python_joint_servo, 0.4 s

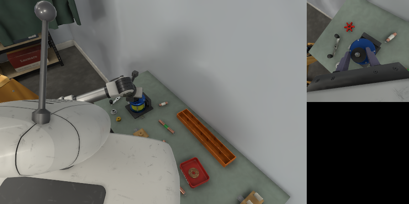R joints -66 94 72 133 106 87 -66, 701 0 115, 56 0 -83, 0 -100 -1, 48. Torso joints 561. Camera 28 -186 826, 67 8 -74, 11 -99 -1
arm.servo_j([-1.154, 1.635, 1.255, 2.314, 1.854, 1.527, -1.151])
arm.gripper.move(0.048)
torso.move(0.561)

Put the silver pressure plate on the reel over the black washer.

arm.servo_j([-1.150, 1.644, 1.239, 2.305, 1.838, 1.533, -1.147])
arm.gripper.move(0.057)
